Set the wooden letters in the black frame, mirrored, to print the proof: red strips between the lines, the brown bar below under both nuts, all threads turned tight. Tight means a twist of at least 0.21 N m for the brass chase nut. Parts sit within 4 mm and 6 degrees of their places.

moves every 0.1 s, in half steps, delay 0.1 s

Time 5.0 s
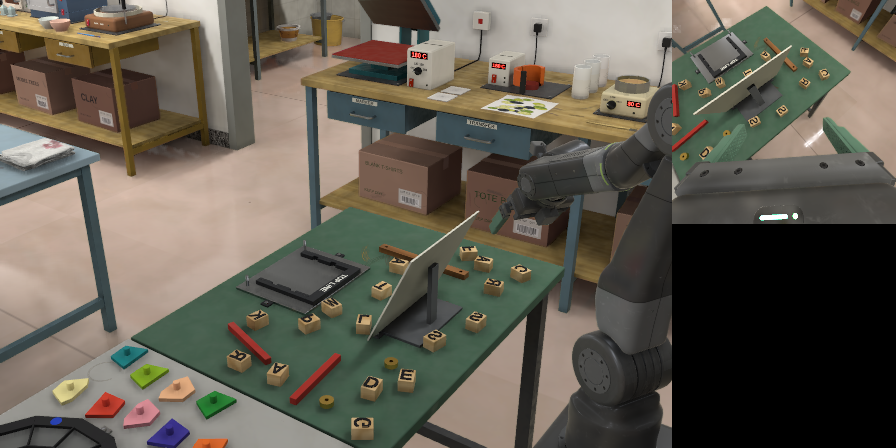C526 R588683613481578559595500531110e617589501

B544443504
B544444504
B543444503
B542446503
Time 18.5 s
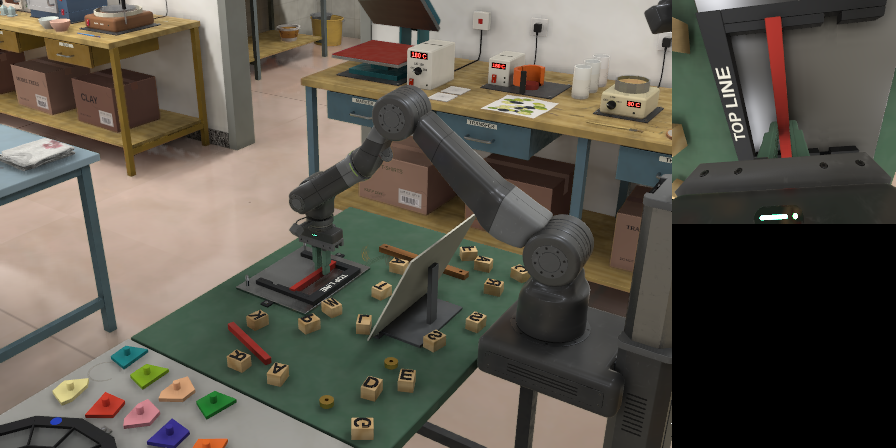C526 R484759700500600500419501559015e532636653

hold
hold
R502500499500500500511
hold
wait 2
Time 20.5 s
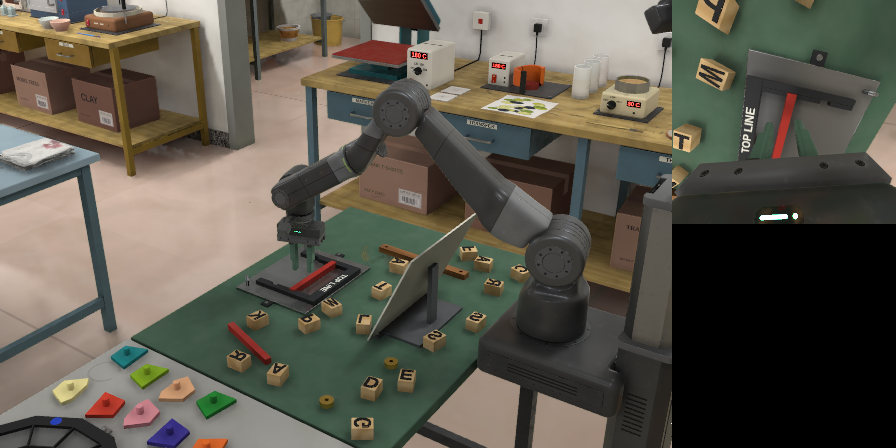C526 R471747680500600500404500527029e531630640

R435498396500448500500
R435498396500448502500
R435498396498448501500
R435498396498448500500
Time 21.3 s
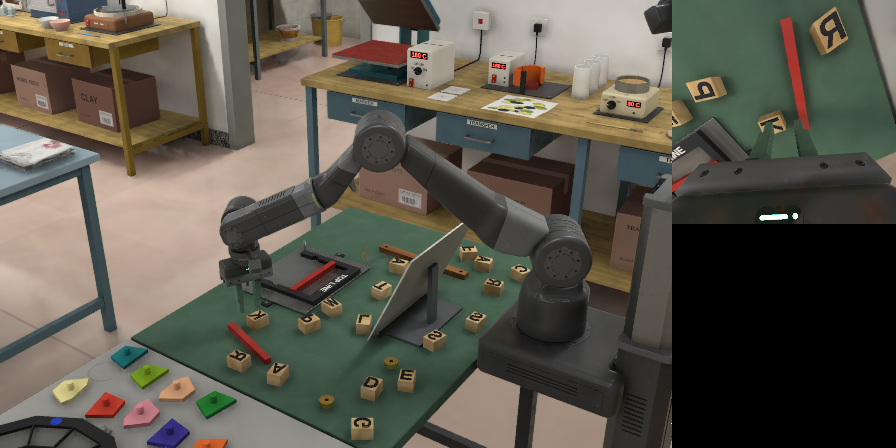C526 R442748636500600500413500451029e518638615

R483514469498484500500
R495518488
R500514498500500502500
R504508501
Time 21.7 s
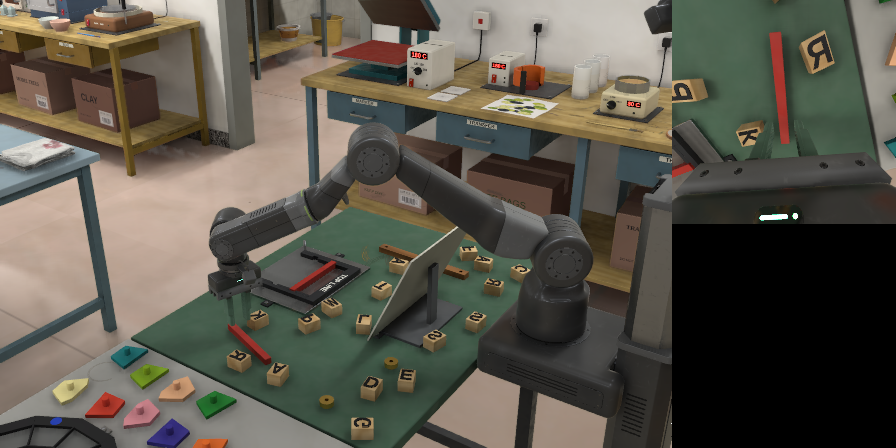C526 R438751630501600500418501443029e515643611

R504502501
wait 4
R504498501
hold
hold
hold
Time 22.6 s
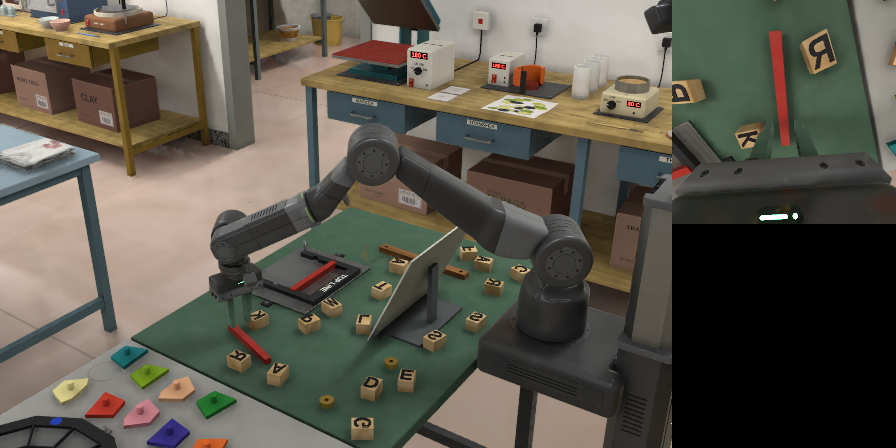C526 R439752630500600500418500443029e515643611

R501502502
R501510502
R504522501
R504530501
R502530500
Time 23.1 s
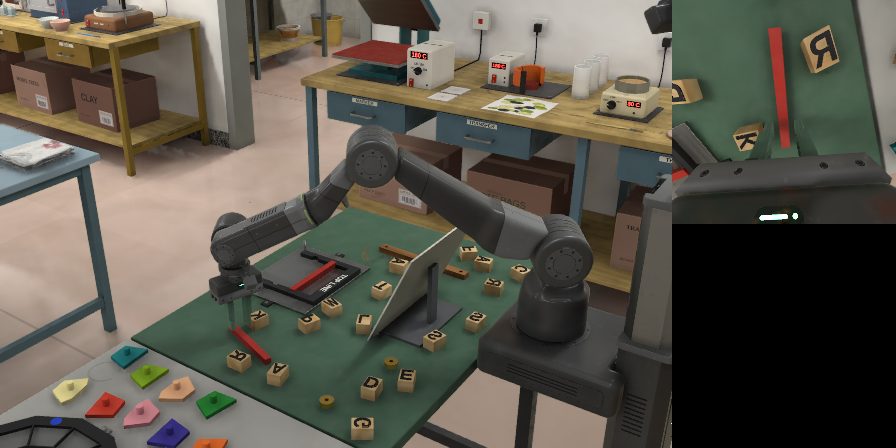C526 R439755630500600500418500443029e514645611

R502526500
R504518501
R502508500
R502502500
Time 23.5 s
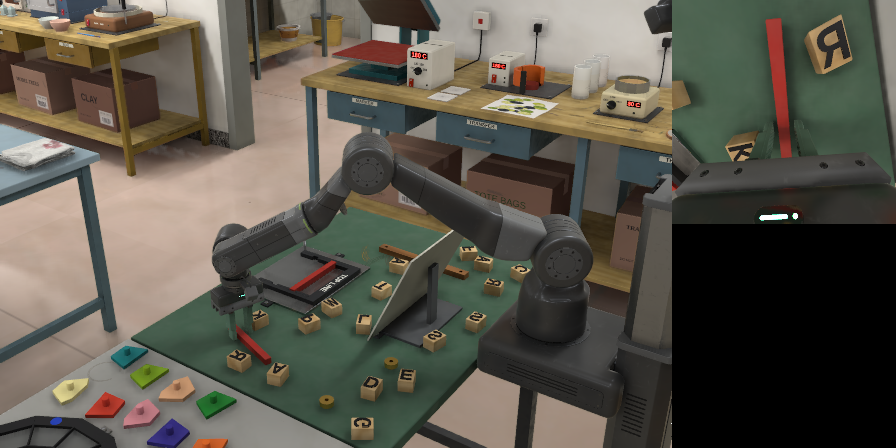C526 R439761630500600500418500443029e512648611

hold
hold
hold
R502496500500500500478
hold
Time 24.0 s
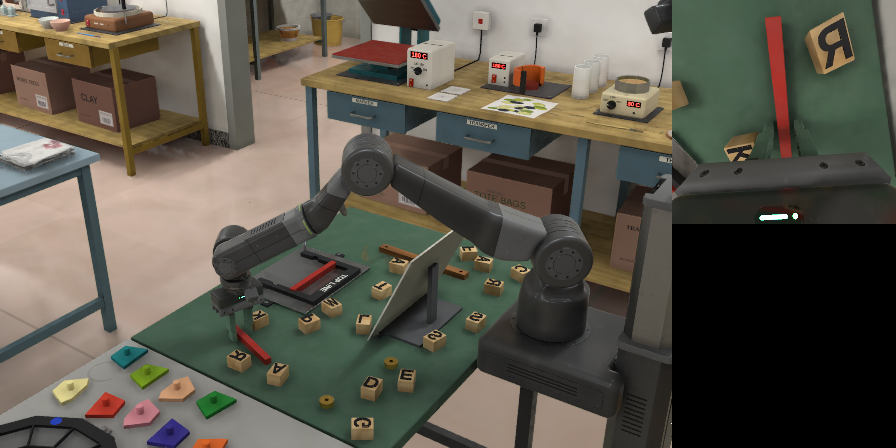C526 R439761630500600500418500443029e512649611

hold
hold
hold
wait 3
R502486500
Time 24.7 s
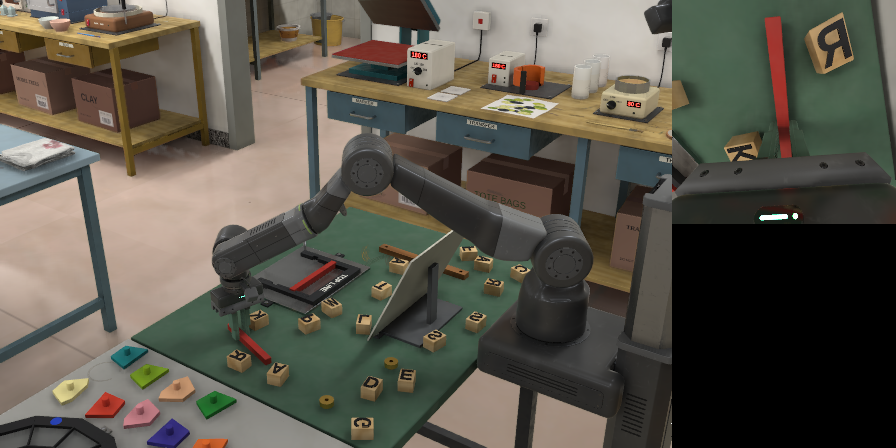C526 R439761630500600500418500443015e512649611

R504470501
R505444503500502500500
R507428512500506500500
R516438535500516498500
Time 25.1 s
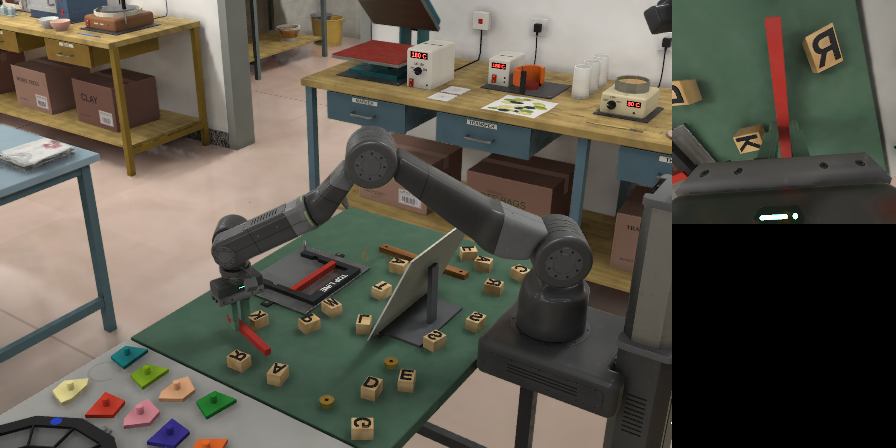C526 R439753631500600500417500444015e514645611

R528464562501526496500
R540484590501538494500
R548494608501548494500
R552496618502552492500
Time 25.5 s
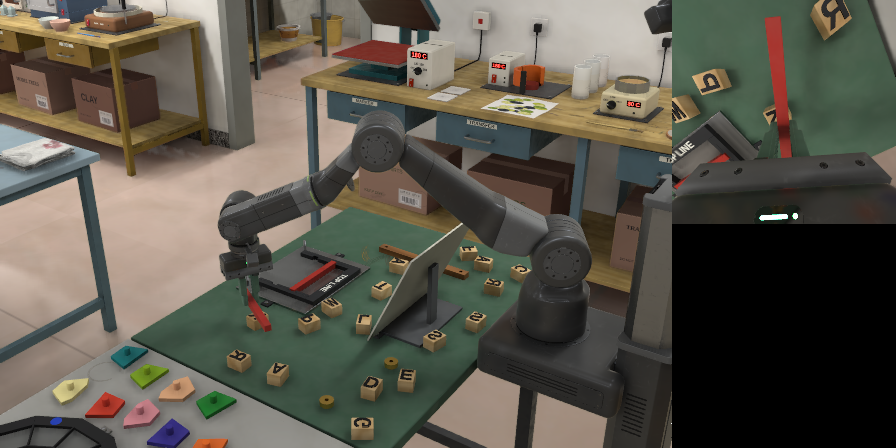C526 R445746646503600501407503464015e518639618

R552498618502552492500
R552498618502552492500
R552498618500552492500
R552498616498552493500
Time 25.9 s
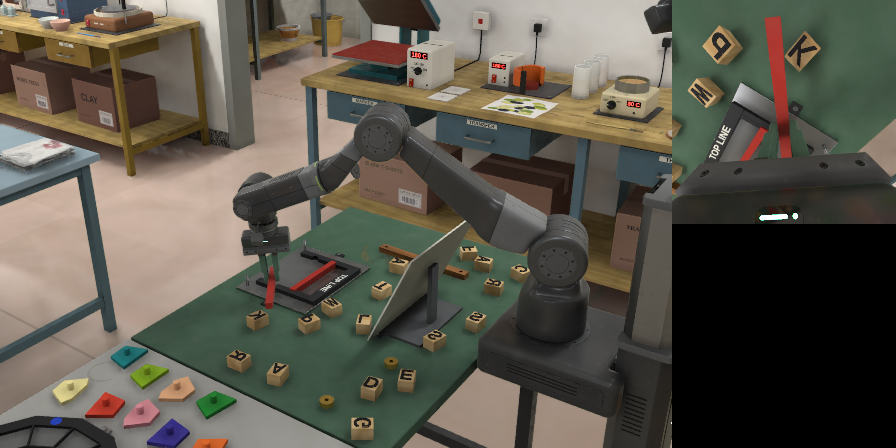C526 R456746672509600499400509503015e520640632

R552498616498552493500
R551498613498552493500
R548500608498550493500
R540506588498540493500
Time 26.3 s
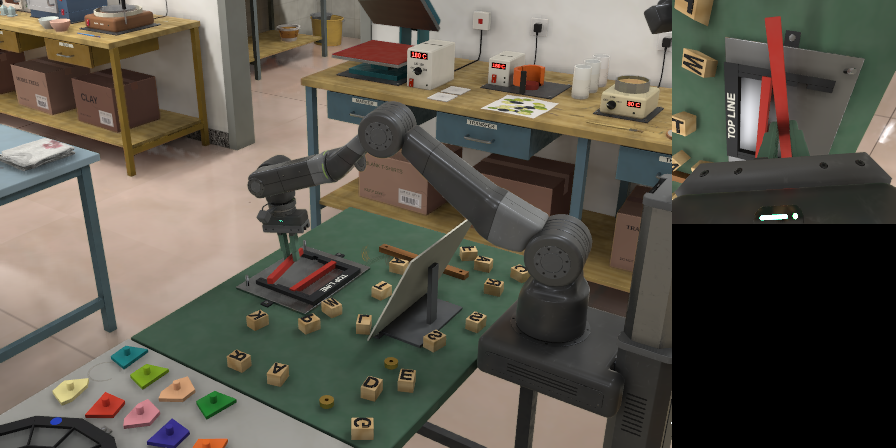C526 R467746697512599492410515541015e524644648

R530512565499530496500
R518522535500518498500
R509530514500506500500
R501526502
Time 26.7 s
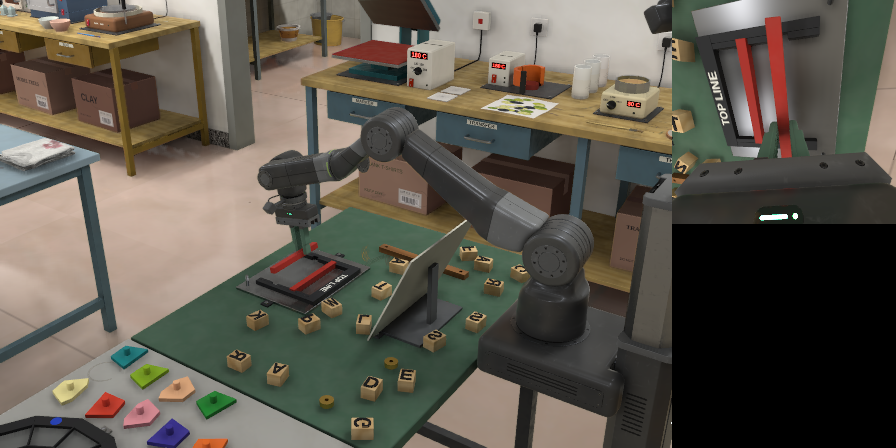C526 R472751709513598488420518558015e525652659

R500514500
R502504499
hold
hold
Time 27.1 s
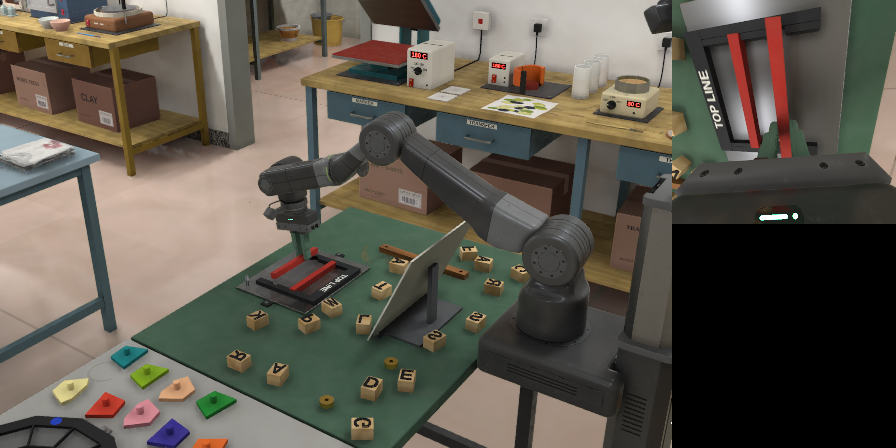C526 R472753709513598488420518557015e525653659

hold
hold
R500500498
R501500496
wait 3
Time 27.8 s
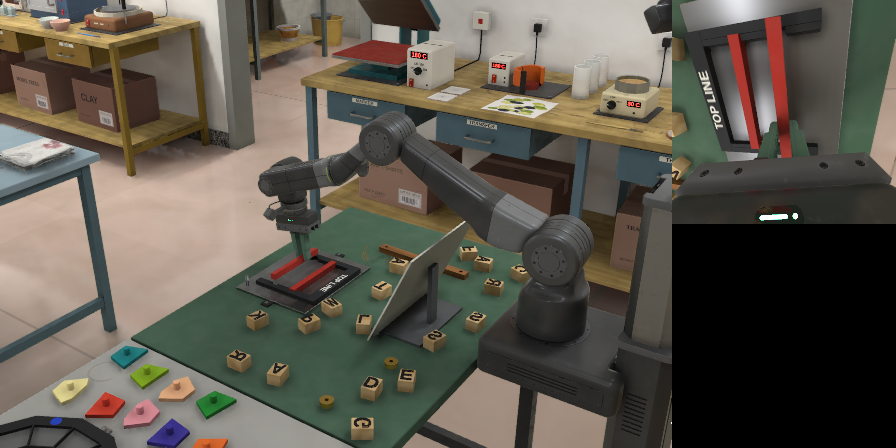C526 R472753709513598488420518557015e525653659

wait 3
R500504498
R500510498500502502500
R500512498
R502508500500500500500
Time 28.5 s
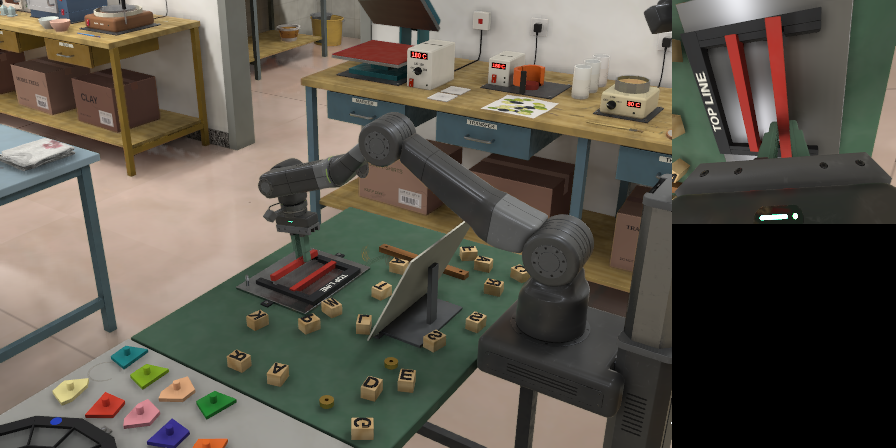C526 R472755709513598488420517558015e524653659

R502504500
R504500501
R504500501502500499500
hold
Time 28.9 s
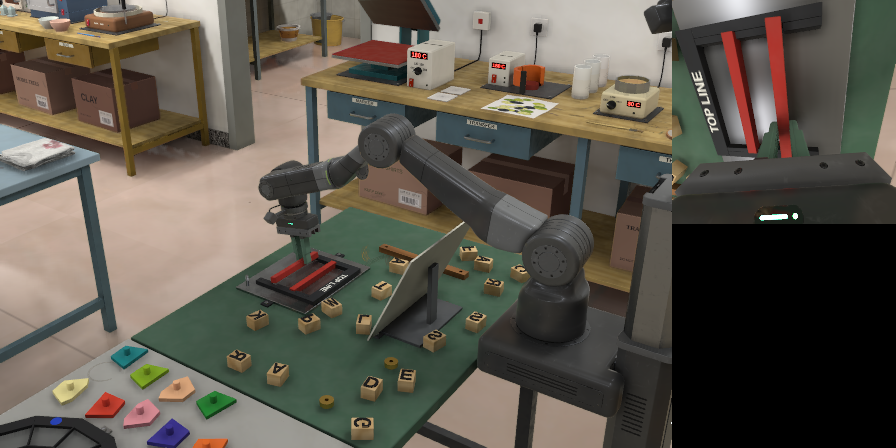C526 R472756709513598488420517558015e524654660

R498500500
R498500500502500500500
R500502500508500508500
R500504500512500517500
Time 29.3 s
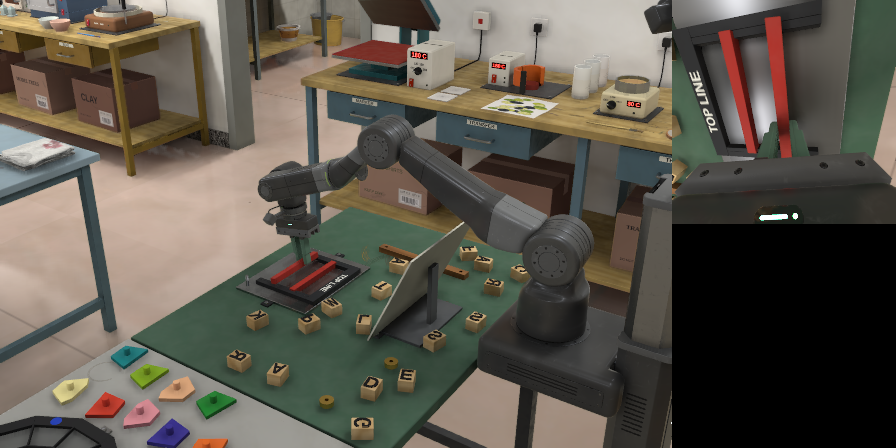C526 R472757709513599490420517558015e524655660

R500506500514500520500
R502510500511500515500
R500508498506500510500
R500504498503500505500
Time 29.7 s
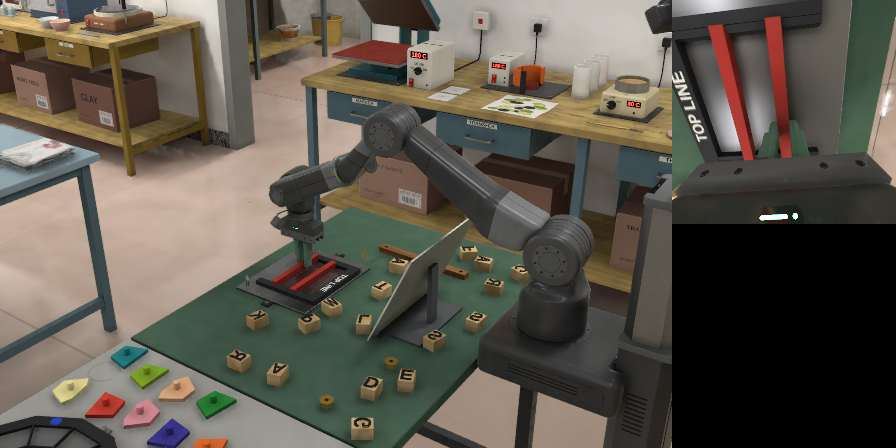C526 R472759709501600499419502559015e527647657

hold
hold
hold
R502500499500500500511
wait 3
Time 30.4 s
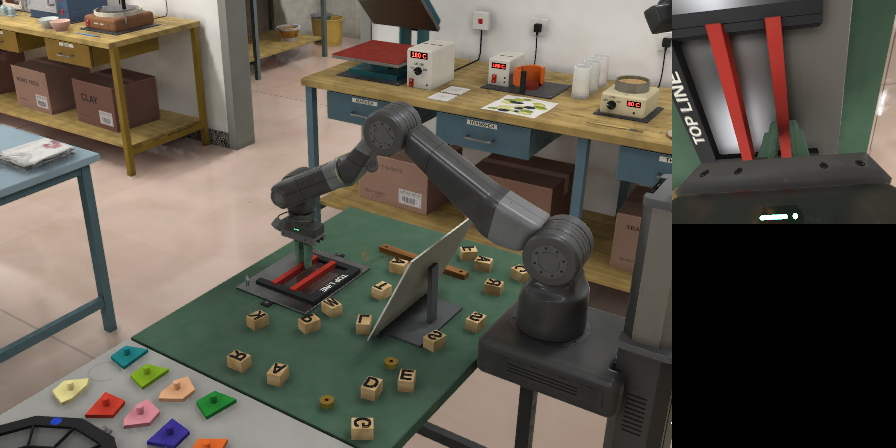C526 R472759709500600500419500559015e527647657

hold
hold
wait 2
R500484500
R502468500
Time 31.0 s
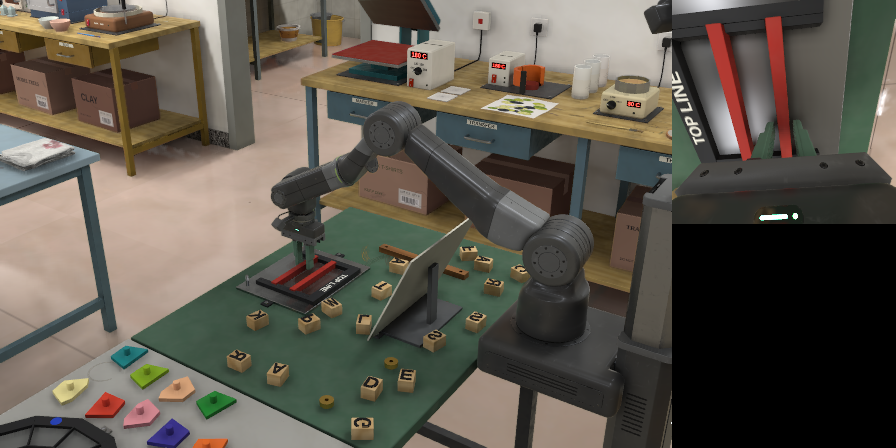C526 R472759709500600500419500559026e527647657

R509448498500504500500
R521440497500510500510
R548454497500524500500
R581480497500540500500
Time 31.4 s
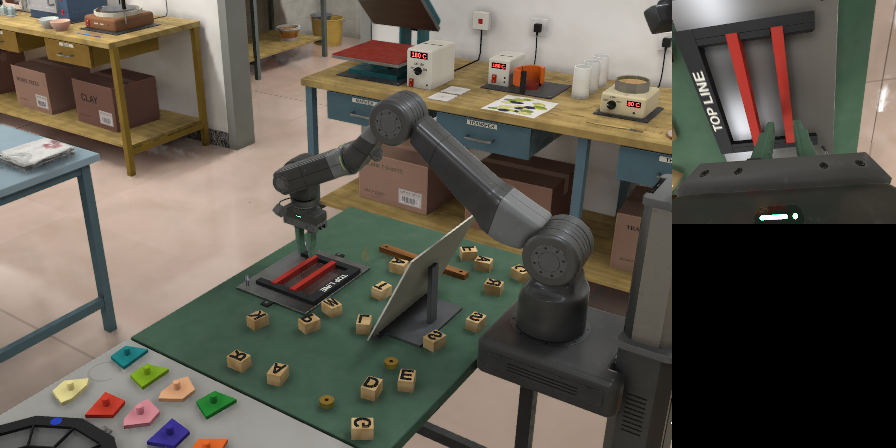C526 R475749709500600500423500564026e530640656

R608494497500554500500
R623498495500562500500
R631498495500566500500
R631498493500566500500
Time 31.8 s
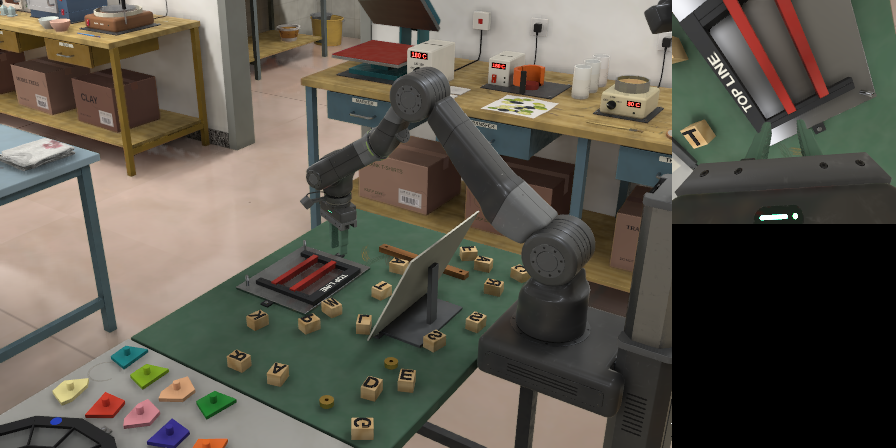C526 R499747708499600500455500589036e541627656

R631498493500566498500
R631498495500566498500
R631500495498566500500
R631500493498566500500
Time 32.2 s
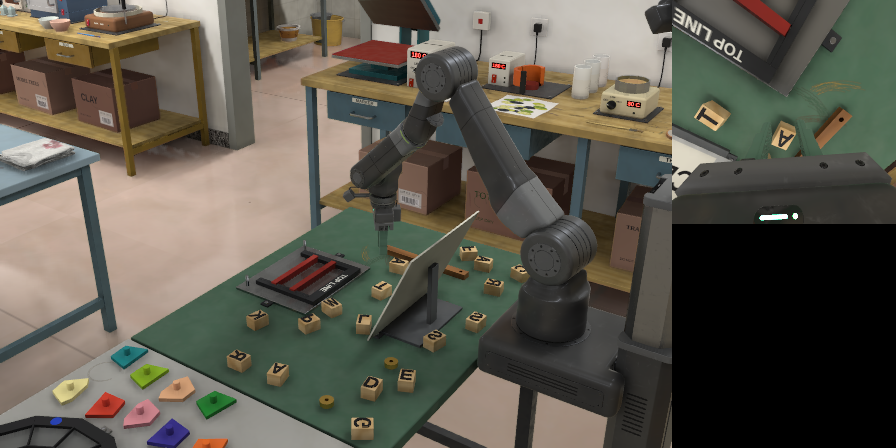C526 R527747707499600500504500600036e555617657

R629498494500564498500
R623498495500562498500
R602504494500552498500
R580508495500540498500
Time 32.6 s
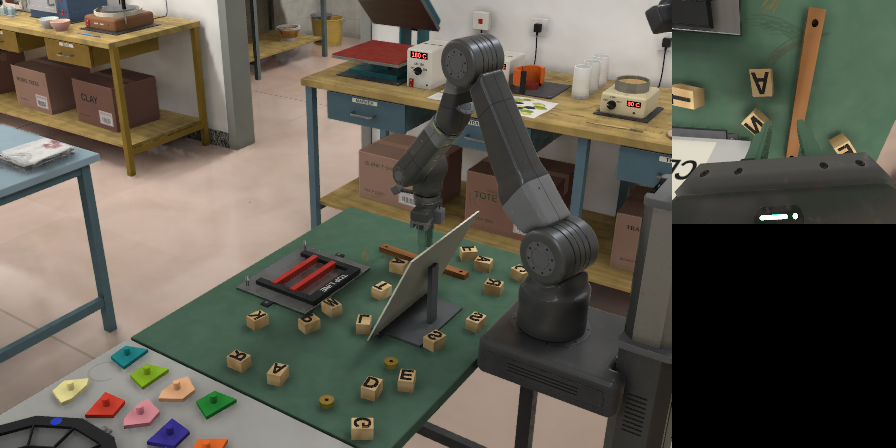C526 R554747706499600500550500587036e568611659

R546514497500524500500
R519518498500510500500
R505516497
R500510498
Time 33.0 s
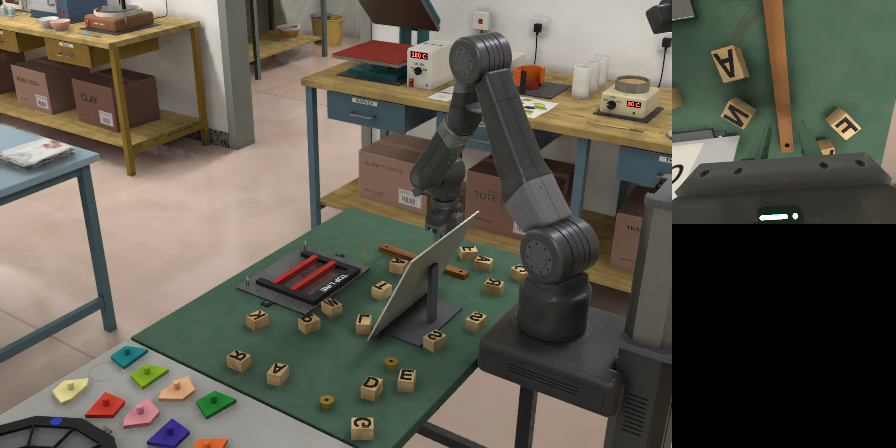C526 R563751706500600500562500578036e572611662

hold
R500500498
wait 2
R500504498
R500512498
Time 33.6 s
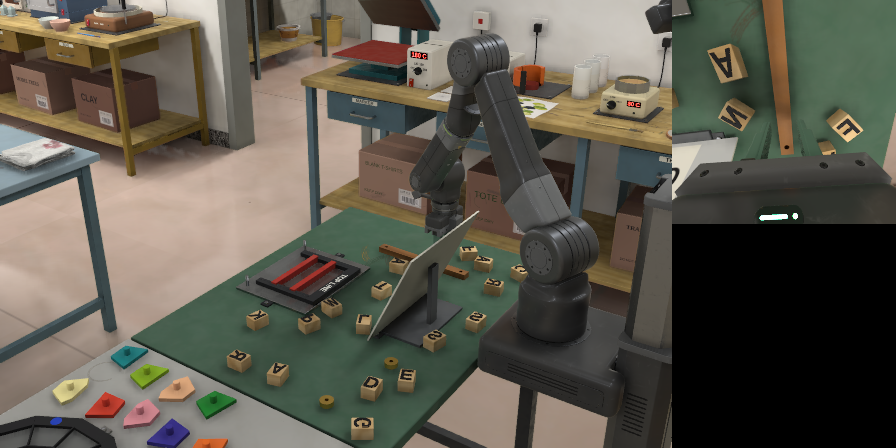C526 R563752706500600500562500578036e572612663

R500522498
R500530498
R500532498
R500528498
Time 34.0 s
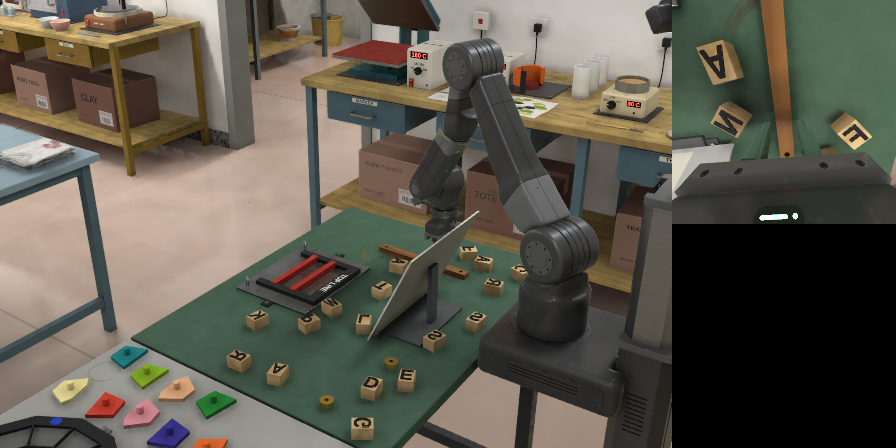C526 R563758706500600500562500578036e570615666

R500520498
R500510498
hold
hold
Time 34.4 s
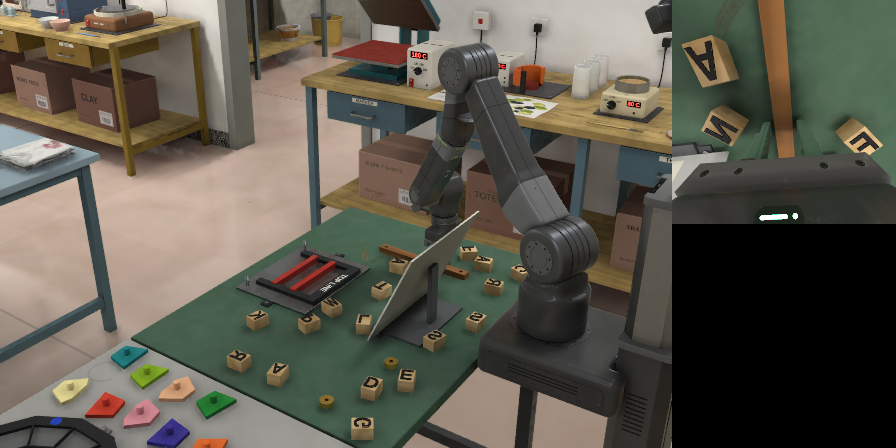C526 R563762706500600500562500578036e568618669

hold
R500498498500500500476
hold
hold
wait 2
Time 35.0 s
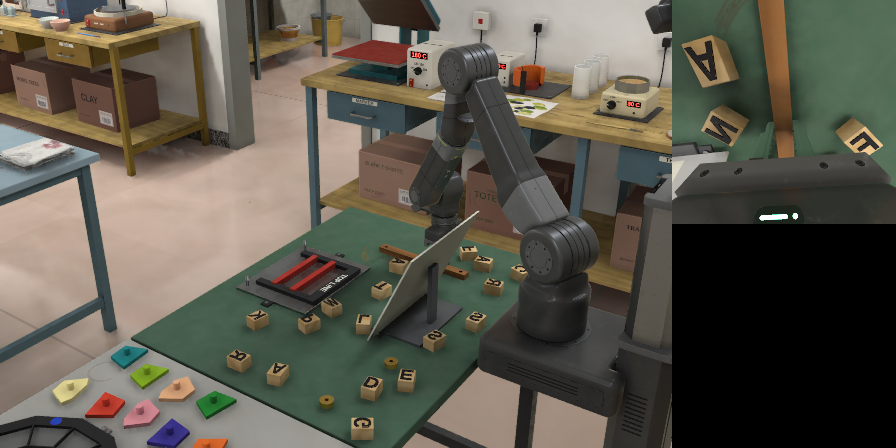C526 R563761706500600500562500578023e568618669

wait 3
R500486498
R500470498
R499444498500498500500
R490426500500494500500
R462438503500482502500
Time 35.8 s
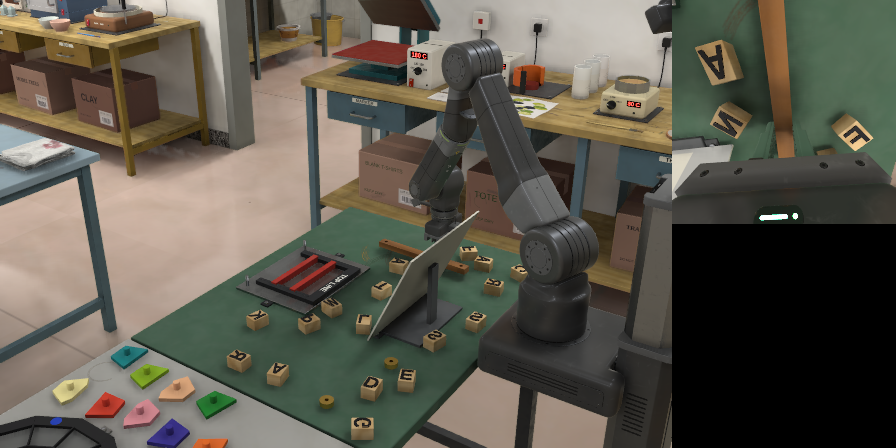C526 R562755706500600500562500579023e570614665

R432464508500470502500
R404486516498458501500
R384494519498448501500
R375498521497442503500
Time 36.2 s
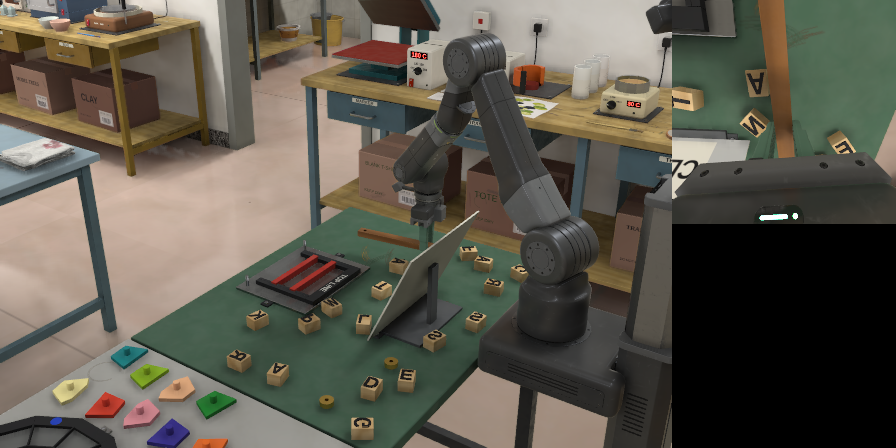C526 R549746708499600499544501590023e568611660

R374498521497442503500
R374500519497442503500
R372498518497442503500
R374498521496442501500
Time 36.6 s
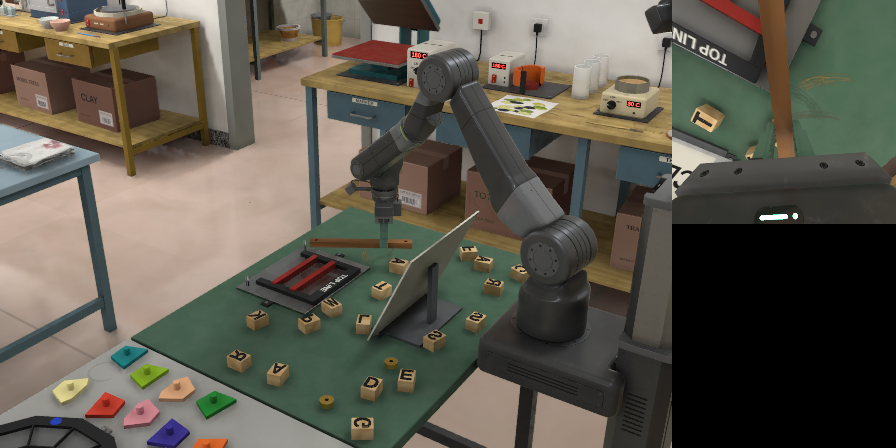C526 R521746713500600496501504600023e554620661

R374498521496442501500
R375500521498442501500
R375498521498442501500
R375498521496444501500
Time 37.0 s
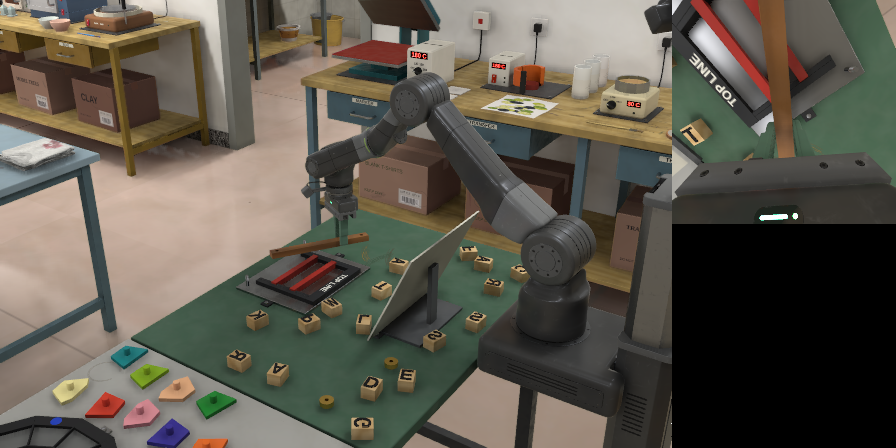C526 R493746718502600493458508590023e540634663

R380498520496446501500
R401500517498454501500
R425504513500466500500
R457510508500480502500
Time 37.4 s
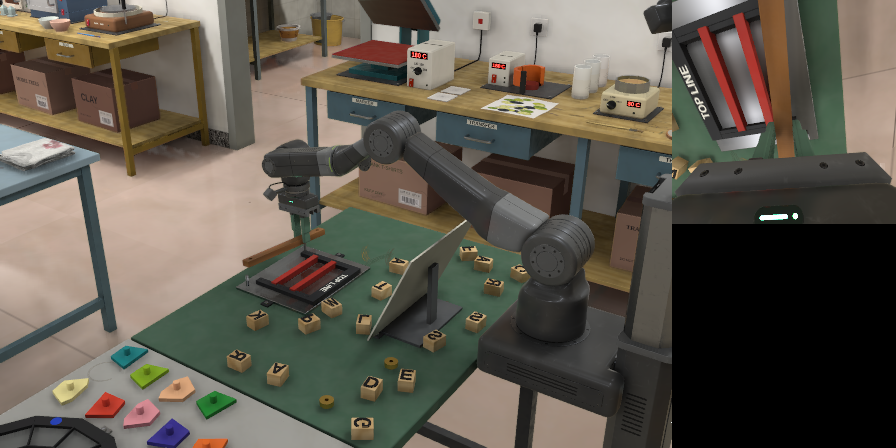C526 R468747722507599491426511567023e526657665

R483516502500492502500
R498510501
R502506499
R502502499
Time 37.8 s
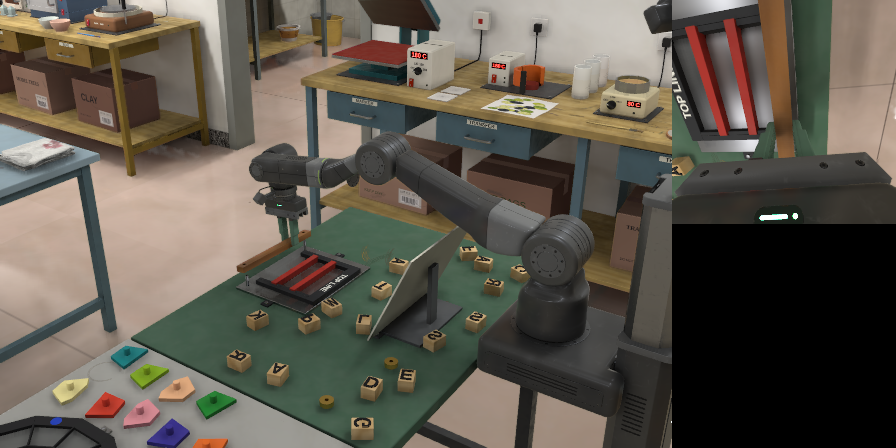C526 R462750723507599491420511559023e523667665

hold
hold
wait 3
R502502500
R502508500
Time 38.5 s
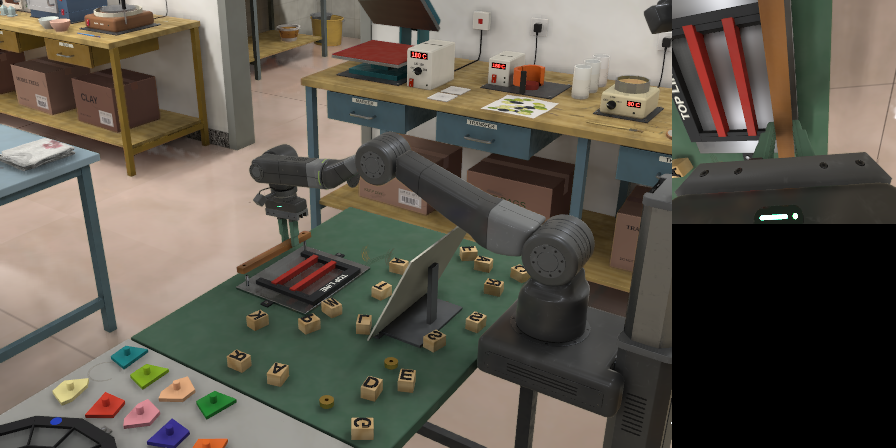C526 R462750723507599492420511560023e523667665

R502510500502500500500
R500508498504500501500
R500506498
R502504499503498503500
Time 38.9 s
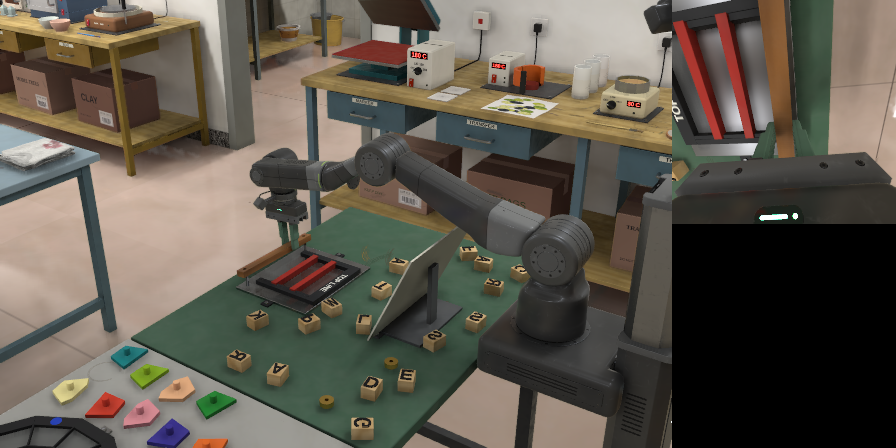C526 R462753723507600493420510560023e522667665

hold
R505500497502496500500
R503502497502494499500
R503502497
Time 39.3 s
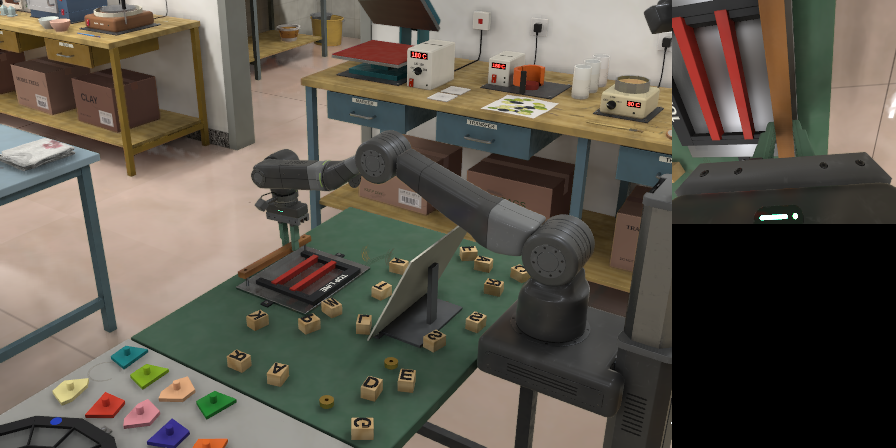C526 R463753723506600494419508558023e523666665

R502500499
R502500499500500502500
R502502500
R502504500
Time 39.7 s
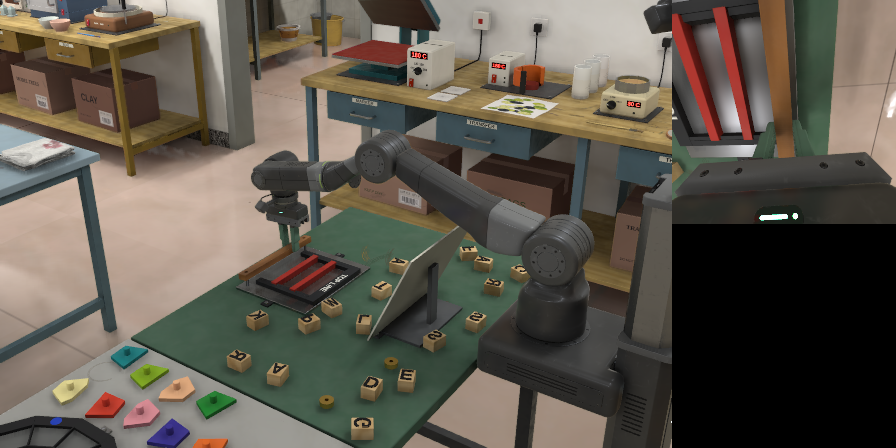C526 R463754723506600495419507558023e522665665

hold
hold
hold
R500498500499500504500
R501498502
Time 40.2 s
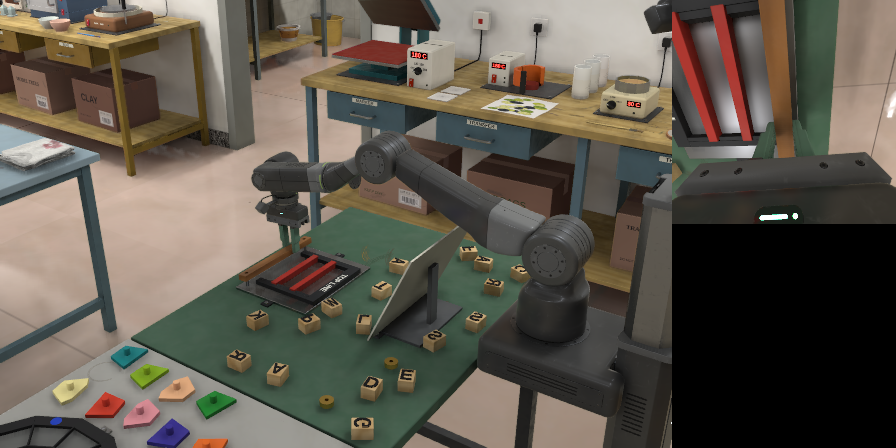C526 R463755723506600495419507558023e522666665

R501502502497500503500
R500506502499500504500
R498508500501500502500
R498508500504500499500
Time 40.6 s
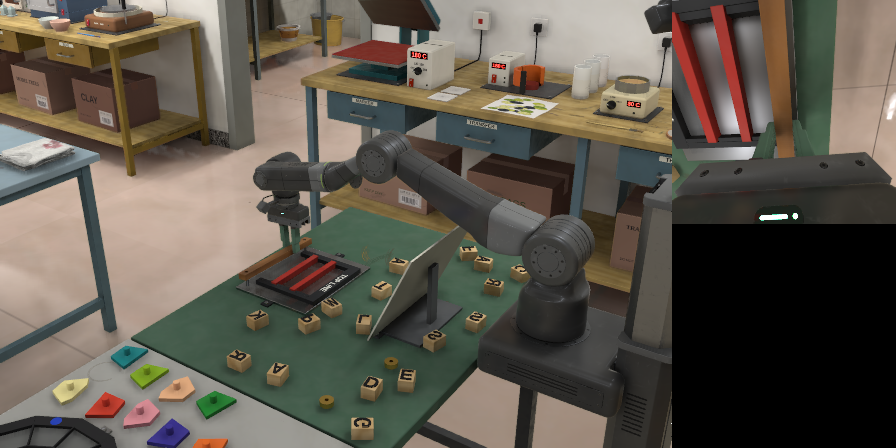C526 R463755724504600494419507559023e523666665

R496508499
hold
R498498500501500502500
hold
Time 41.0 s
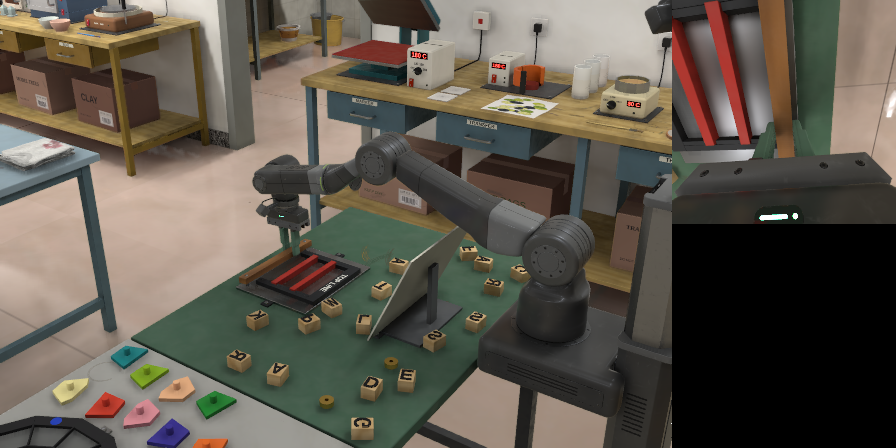C526 R463757723505600495419507559023e522667665

hold
R500504500503500503500
R500508500507500506500
R500508498507500506500
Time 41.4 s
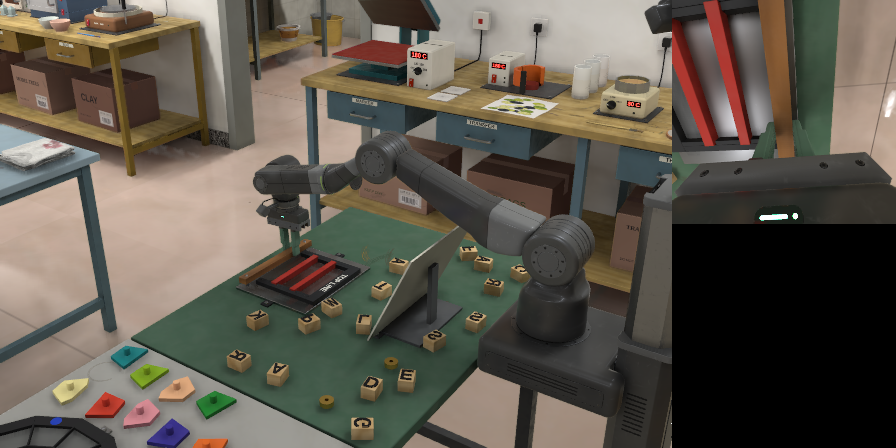C526 R463757723504600496419505559023e523666665

R500506498505500505500
R502504499
R502504499
hold
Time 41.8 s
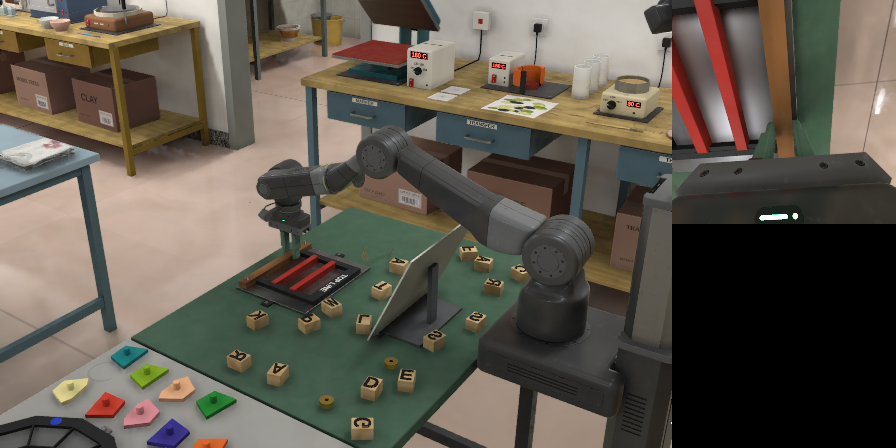C526 R463759723500600500419500559023e523662664

hold
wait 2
R502500499500500502511
hold
R500500498500500500500
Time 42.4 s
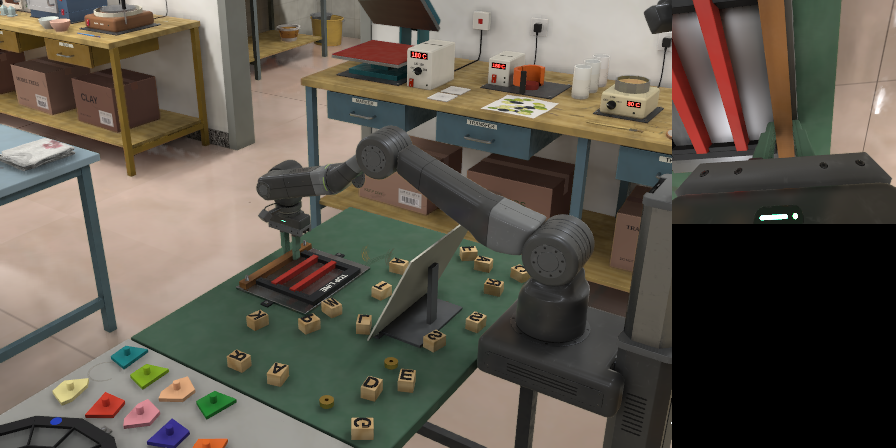C526 R463759723500600501419500559023e523662664

hold
hold
hold
hold
hold
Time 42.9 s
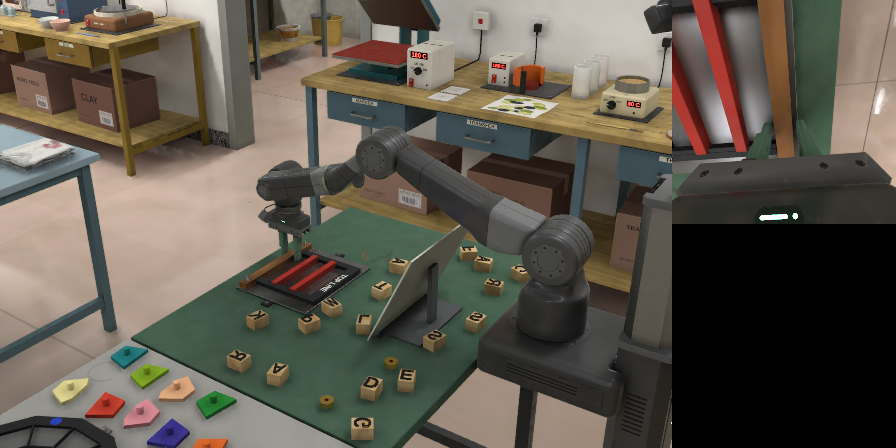C526 R462760723500600501419500559034e523663664

R502484499
R502466499
R504446491500502500500
R507438479500506500520
